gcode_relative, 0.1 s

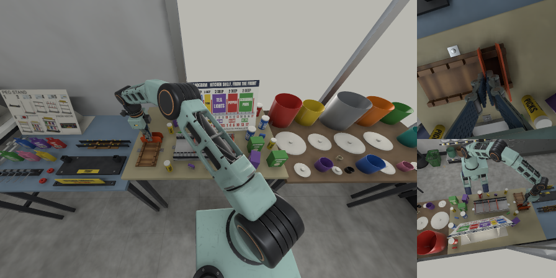R 527 437 851, 0 -1 -100, 100 -6 0, 3. Base. Camera -4 130 1476, 62 -4 -78, -7 -100 0

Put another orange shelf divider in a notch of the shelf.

G91 G1 X-0.2 Y0.1 Z0.7 A0.0 B0.0 C0.0 S0.0
